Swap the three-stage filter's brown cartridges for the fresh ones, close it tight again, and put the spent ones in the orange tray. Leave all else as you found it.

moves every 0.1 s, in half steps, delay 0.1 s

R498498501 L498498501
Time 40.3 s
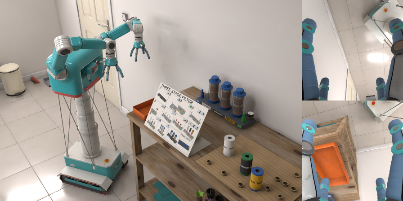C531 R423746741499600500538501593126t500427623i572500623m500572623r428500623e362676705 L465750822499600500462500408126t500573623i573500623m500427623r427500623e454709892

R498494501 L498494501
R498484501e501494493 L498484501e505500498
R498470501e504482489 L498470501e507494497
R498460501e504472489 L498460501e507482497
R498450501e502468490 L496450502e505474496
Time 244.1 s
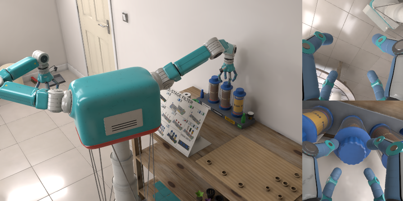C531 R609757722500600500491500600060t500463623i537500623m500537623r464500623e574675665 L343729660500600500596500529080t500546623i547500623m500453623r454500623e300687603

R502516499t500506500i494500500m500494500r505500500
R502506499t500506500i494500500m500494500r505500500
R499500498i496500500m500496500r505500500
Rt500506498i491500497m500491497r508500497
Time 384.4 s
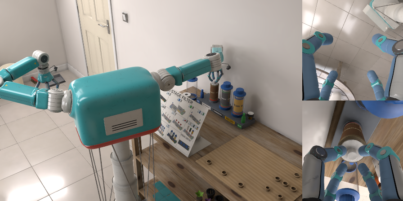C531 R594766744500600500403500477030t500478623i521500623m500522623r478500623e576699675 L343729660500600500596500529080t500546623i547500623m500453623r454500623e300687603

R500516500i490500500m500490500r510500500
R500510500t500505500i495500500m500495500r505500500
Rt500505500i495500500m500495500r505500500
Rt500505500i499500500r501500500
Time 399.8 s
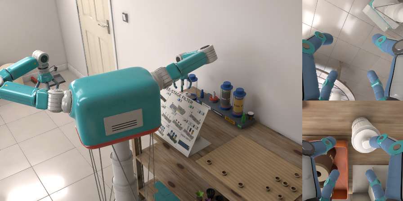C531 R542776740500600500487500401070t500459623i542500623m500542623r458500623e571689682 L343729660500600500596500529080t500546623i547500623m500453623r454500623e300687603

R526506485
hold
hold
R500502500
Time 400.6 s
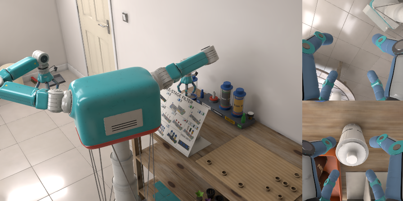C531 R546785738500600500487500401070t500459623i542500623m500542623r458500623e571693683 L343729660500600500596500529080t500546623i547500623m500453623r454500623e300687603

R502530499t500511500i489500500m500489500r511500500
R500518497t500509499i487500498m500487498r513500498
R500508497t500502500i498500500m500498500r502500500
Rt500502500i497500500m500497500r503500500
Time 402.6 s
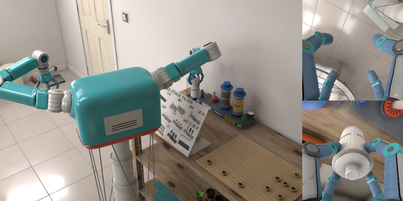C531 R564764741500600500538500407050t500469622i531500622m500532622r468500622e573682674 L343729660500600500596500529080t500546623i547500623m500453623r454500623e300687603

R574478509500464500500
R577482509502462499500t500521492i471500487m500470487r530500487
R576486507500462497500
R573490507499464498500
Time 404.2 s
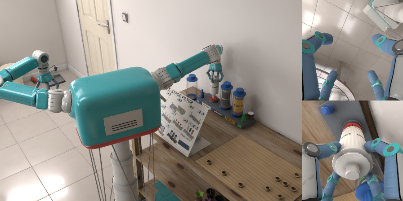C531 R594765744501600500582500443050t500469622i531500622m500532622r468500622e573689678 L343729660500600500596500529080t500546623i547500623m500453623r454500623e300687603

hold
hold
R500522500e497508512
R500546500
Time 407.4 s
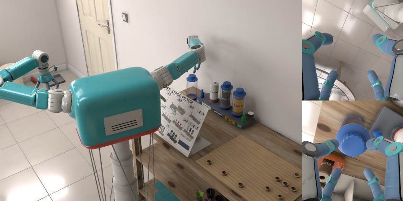C531 R558757772500600500527500404060t500463623i536500623m500536623r463500623e557696699 L343729660500600500596500529080t500546623i547500623m500453623r454500623e300687603

R502524499
R503548500
R503550500
R502538499t500505500i496500500m500496500r505500500
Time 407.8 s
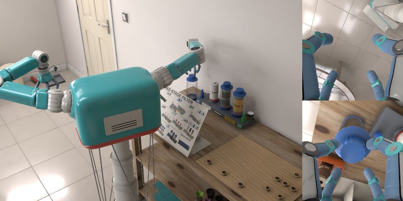C531 R559765772500600500527499404060t500463623i536500623m500536623r463500623e557700700 L343729660500600500596500529080t500546623i547500623m500453623r454500623e300687603

R500526497i495500500m500495500e498506501 Le500500500
R502516499t500506500i495500500m500495500r505500500
Rt500506500i495500500m500495500r505500500
Ri495500500m500495500r505500500
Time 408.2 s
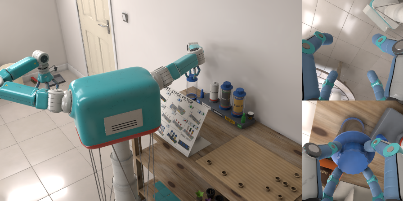C531 R558770772500600500527500404048t500470623i531500623m500531623r469500623e556701701 L343729660500600500596500529080t500546623i547500623m500453623r454500623e300687603

R500498497t500504499i495500499m500495499r506500499
Rt500513494i482500493m500480492r520500492
Rt500522489i470500485m500469484r531500484
Rt500520490
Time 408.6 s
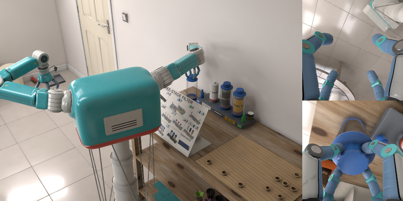C531 R558770772500600500527500404042t500474622i527500622m500529623r472500623e556701701 L343729660500600500596500529080t500546623i547500623m500453623r454500623e300687603

R502494499t500518491i473500487m500471486r528500486
R502484499
R500472497501502502500t500519491
R500456497501516502500i473500486
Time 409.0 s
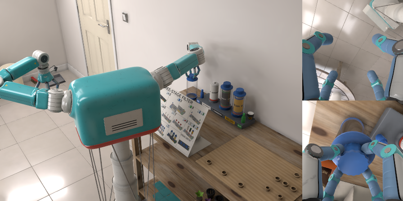C531 R559767772500600500526500404042t500474622i527500622m500529622r472500622e557700700 L343729660500600500596500529080t500546623i547500623m500453623r454500623e300687603

R504442495500530500500i472500486m500470485r529500485
R507430492500536500500
R513424490500536500500
R515422486500536500500
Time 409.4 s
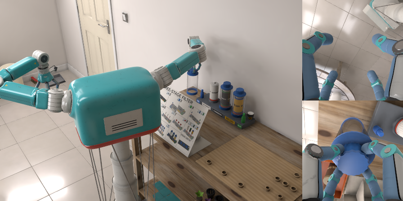C531 R560754771500600500502500400042t500474622i527500622m500529622r472500622e559694698 L343729660500600500596500529080t500546623i547500623m500453623r454500623e300687603

R518422484500536500500
R521424481500536500500
R524428479500536500500
R527428477500538500500
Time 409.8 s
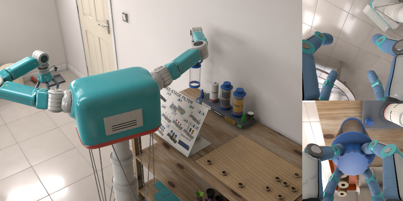C531 R565738767500600500474500403041t500474622i527500622m500529622r472500622e561688694 L343729660500600500596500529080t500546623i547500623m500453623r454500623e300687603

R531430474500536500500
R534434472500536500500
R537438469500536500500
R542442466500536503500
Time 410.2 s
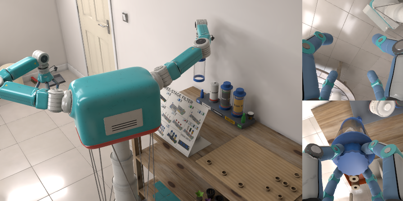C531 R572724761501600500448501414041t500474622i527500622m500529622r472500622e563683690 L343729660500600500596500529080t500546623i547500623m500453623r454500623e300687603

R547446462500536503500
R551454458500536500500
R553466457499536498500
R556484455500538500500
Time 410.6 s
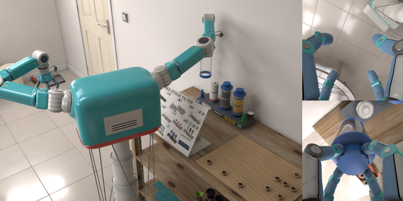C531 R583715753500600500427500432041t500474622i527500622m500529622r472500622e567679685 L343729660500600500596500529080t500546623i547500623m500453623r454500623e300687603

R554502456500536500500
R548518461500536500500
R537532472500534500500
R519552485500520500500
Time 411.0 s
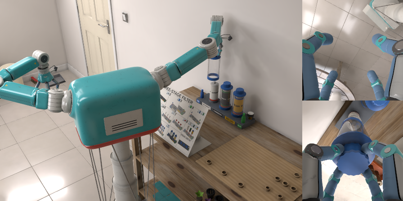C531 R593719745500600500411500454041t500474622i527500622m500529622r472500622e571679677 L343729660500600500596500529080t500546623i547500623m500453623r454500623e300687603

R505572496500506500500
R500582500
R500584500
R500584497
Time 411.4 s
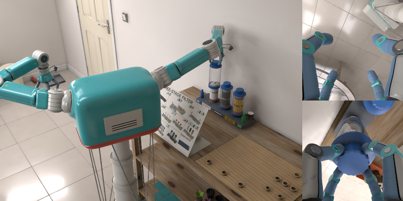C531 R594737745500600500410500457041t500474622i527500622m500529622r472500622e572680676 L343729660500600500596500529080t500546623i547500623m500453623r454500623e300687603

R500580497
R500570500
R500554500
R499528498
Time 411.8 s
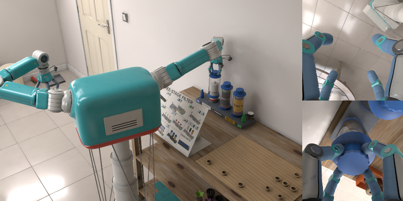C531 R594754745500600500410500457041t500474622i527500622m500529622r472500622e572684677 L343729660500600500596500529080t500546623i547500623m500453623r454500623e300687603

R499506498
hold
hold
R502500496
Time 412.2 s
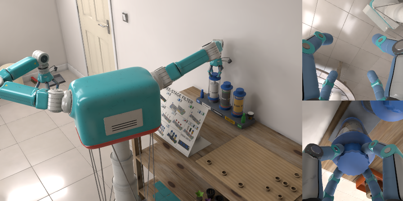C531 R594755745500600500410500457041t500474622i527500622m500529622r472500622e572684677 L343729660500600500596500529080t500546623i547500623m500453623r454500623e300687603

R504506492
R502510493
R502510496
R500506500
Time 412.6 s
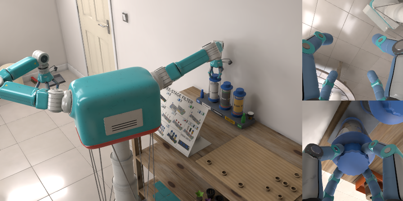C531 R594758744500600500410500457041t500474622i527500622m500529622r472500622e572685677 L343729660500600500596500529080t500546623i547500623m500453623r454500623e300687603

hold
hold
hold
R502498493500518500500
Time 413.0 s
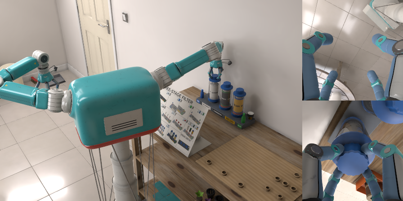C531 R594758744500600500410500457041t500474622i527500622m500529622r472500622e572685678 L343729660500600500596500529080t500546623i547500623m500453623r454500623e300687603

R501498494500536500500
R501498494500556500500
R501498494500572500500
R501498494500582500500
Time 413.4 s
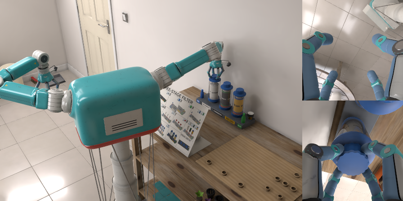C531 R594758744500600500400500494041t500474622i527500622m500529622r472500622e572685677 L343729660500600500596500529080t500546623i547500623m500453623r454500623e300687603

R501498494500586500500
R502498496500588500500
R502498496498588501500
R502498496500588500500
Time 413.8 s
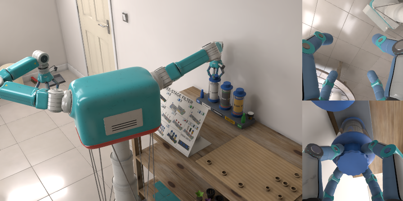C531 R594758744500600500417500556041t500474622i527500622m500529622r472500622e572685677 L343729660500600500596500529080t500546623i547500623m500453623r454500623e300687603

R500498497500586500500
R500498497501588502500
R500500497501582502500t500514494i479501490m500477490r523501490
R502500496500552500500t500505499i492500498m500492498r508500498
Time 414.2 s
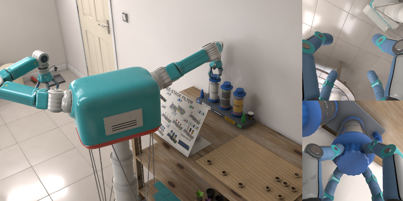C531 R594758744500600500467499594042t500474622i527500622m500529622r472500622e572685677 L343729660500600500596500529080t500546623i547500623m500453623r454500623e300687603

Rt500499500i501500500m500501500r499500500
R503498498t500498500i501500500m500502500r498500500
R504496499500488500500t500497500i502500500m500502500r497500500
R503496500500454500500t500496500i503500500m500503500r496500500
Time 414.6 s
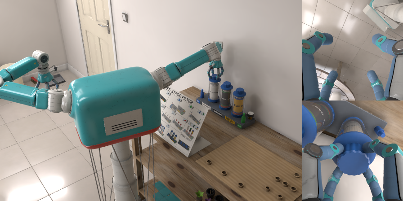C531 R594758744500600500472500596047t500471622i530500623m500532623r470500623e572685677 L343729660500600500596500529080t500546623i547500623m500453623r454500623e300687603

R502496499500422500500t500494500i505500500m500504500r495500500
R502496499500408500500i505500500
R502496499502404499500m500502500e497492502
R499498498502404499500t500498500
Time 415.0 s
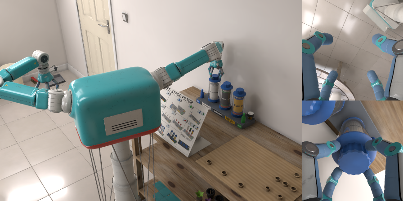C531 R594758744500600500419500559056t500466622i535500623m500536623r465500623e572684678 L343729660500600500596500529080t500546623i547500623m500453623r454500623e300687603

R497496500500404500500
R502500499499404498500
R500498500500404497500
R502498499502404499500
